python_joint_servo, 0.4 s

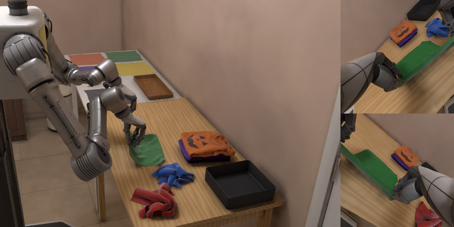R joints 27 34 -67 129 9 -94 73, 443 -74 906, -14 -2 -99, 98 13 -14, 0, tips 17 41 135, 25 53 135, 6 53 136, -11 51 132. L joints 14 37 -50 134 11 -93 56, 445 158 922, -14 2 -99, -98 14 14, 0, tips 18 -46 132, 25 -59 135, 7 -57 134, -11 -55 131. Torso joints 850. Base. Camera 230 -1492 1747, 23 87 -44, 97 -24 4
right.servo_j([0.465, 0.589, -1.177, 2.249, 0.160, -1.646, 1.270])
right.gripper.move(0.000)
right.move_thumb(0.017, 0.041, 0.135)
right.move_index(0.025, 0.053, 0.135)
right.move_middle(0.006, 0.053, 0.136)
right.move_ring(-0.011, 0.051, 0.132)
left.servo_j([0.240, 0.654, -0.867, 2.342, 0.191, -1.624, 0.983])
left.gripper.move(0.000)
left.move_thumb(0.018, -0.046, 0.132)
left.move_index(0.025, -0.059, 0.135)
left.move_middle(0.007, -0.057, 0.134)
left.move_ring(-0.011, -0.055, 0.131)
torso.move(0.850)
base.move(0.000, 0.000, 0.000)

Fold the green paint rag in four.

right.servo_j([0.465, 0.586, -1.180, 2.256, 0.163, -1.662, 1.271])
right.move_thumb(0.020, 0.065, 0.126)
right.move_index(0.022, 0.040, 0.130)
right.move_middle(0.006, 0.047, 0.132)
left.servo_j([0.233, 0.655, -0.871, 2.350, 0.183, -1.626, 0.985])
left.move_thumb(0.019, -0.058, 0.127)
left.move_index(0.023, -0.050, 0.132)
left.move_middle(0.006, -0.054, 0.133)
